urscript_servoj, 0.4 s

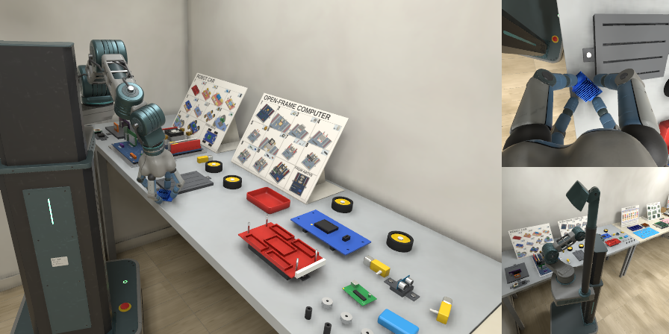R joints 51 113 57 69 -25 63 -25, -235 -323 27, 24 -13 -96, -47 -88 1, 46, tips 0 -33 157, 33 0 157, 0 32 158, -33 0 158. Torso joints 589. Base. Camera -1301 -257 558, 88 -29 -39, -29 -96 5
servoj([0.8956, 1.9804, 0.9936, 1.2059, -0.4402, 1.1023, -0.4328])
rq_move(182)
set_thumb([0.000, -0.033, 0.157])
set_index([0.033, 0.000, 0.157])
set_middle([0.000, 0.032, 0.158])
set_ring([-0.033, 0.000, 0.158])
set_torso([0.589])
set_base([0.000, 0.000, 0.0000])

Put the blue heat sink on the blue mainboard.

servoj([0.8935, 1.9803, 0.9955, 1.2070, -0.4383, 1.0991, -0.4330])
rq_move(192)
set_thumb([0.000, -0.028, 0.157])
set_index([0.029, 0.000, 0.157])
set_middle([0.000, 0.026, 0.158])
set_ring([-0.027, 0.000, 0.157])
